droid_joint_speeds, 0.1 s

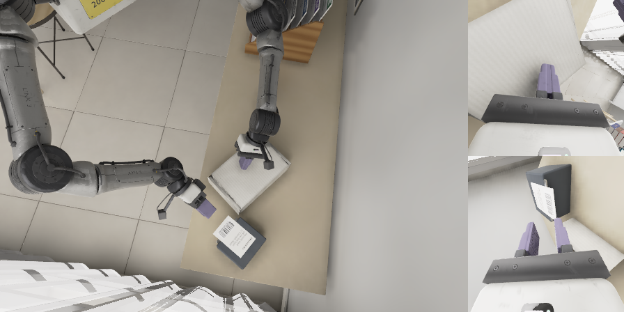R joints 69 31 -123 88 -15 -51 33, 596 -174 910, 86 12 -50, -49 -7 -87, 30. L joints 45 20 -69 72 70 -50 5, 554 18 889, 13 -55 -82, -59 -71 38, 0. Torso joints 502. Camera 759 -246 1891, -23 24 -94, 67 74 3

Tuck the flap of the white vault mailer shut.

[0.00, 0.00, 0.00, 0.00, 0.00, 0.00, 0.00, 0.68, -0.05, -0.06, 0.08, -0.19, 0.20, -0.02, -0.04, 1.00, 0.000]
